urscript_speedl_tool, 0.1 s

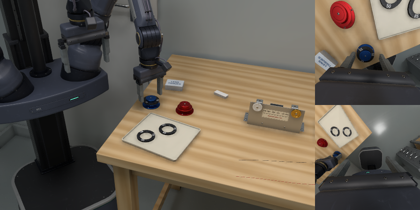R -209 437 905, 0 100 0, -84 0 -54, 110. L -35 656 1084, 0 100 0, -80 0 -60, 73. Camera 705, -1 54 84, 100 2 0

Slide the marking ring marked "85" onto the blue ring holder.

speedl(in_tool([0.000, 0.000, 0.000, 0.00, 0.00, 0.00]), a=5) # right
rq_move(0) # right
speedl(in_tool([0.161, 0.149, -0.045, -0.01, -0.01, -0.36]), a=5) # left
rq_move(86) # left
